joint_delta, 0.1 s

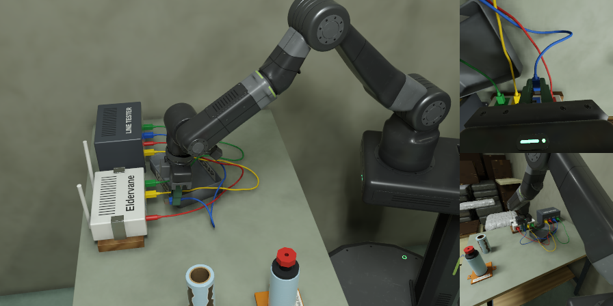R joints -33 57 63 -1 52 10, 648 293 75, 13 6 -99, -39 92 1, 14. Torso joints 481. Base. Camera 345 1195 939, 14 -78 -61, -98 -18 0

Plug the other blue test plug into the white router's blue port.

R507538446487514533486
